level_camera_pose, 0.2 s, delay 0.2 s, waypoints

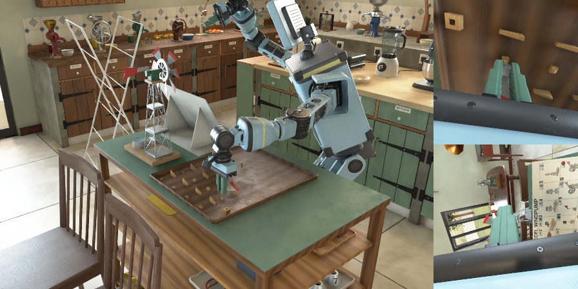R -52 280 2171, -80 47 -37, 32 86 41, 0. L 15 764 1352, -1 100 0, -60 -1 80, 12. Base. Camera 1692, 0 40 92, 100 1 0
R487570793420547463532586541000 L504691588499600500440499580012 B500500500

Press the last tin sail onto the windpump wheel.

L506672601500600500440499580000
